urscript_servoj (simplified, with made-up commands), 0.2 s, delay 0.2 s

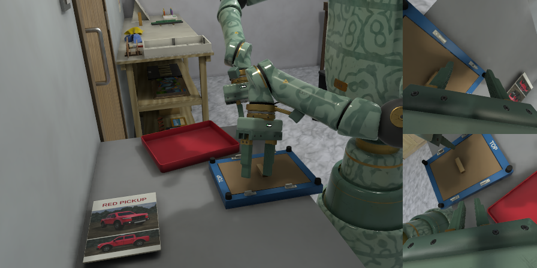R joints 84 32 -114 106 -113 36 -4, 406 -20 92, 5 57 -82, 95 -28 -13, 20. L joints 39 20 -52 99 73 -146 45, 459 177 70, 20 35 -91, 83 43 35, 67. Torso joints 361. Base. Camera 716 830 506, -18 -88 -43, -97 23 -6
right: servoj([1.4718, 0.5658, -1.9827, 1.8587, -1.9779, 0.6210, -0.0661])
right: rq_move(209)
left: servoj([0.6754, 0.3419, -0.9141, 1.7260, 1.2790, -2.5511, 0.7846])
left: rq_move(100)
set_torso([0.361])
set_base([0.000, 0.000, 0.0000])

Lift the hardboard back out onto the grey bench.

right: servoj([1.4593, 0.6382, -1.9809, 1.8109, -1.6090, 0.4811, -0.6746])
left: servoj([0.7405, 0.4181, -1.1766, 1.8736, 1.1763, -2.4753, 0.2326])
left: rq_move(88)
set_torso([0.360])
set_base([0.000, 0.000, -0.0002])
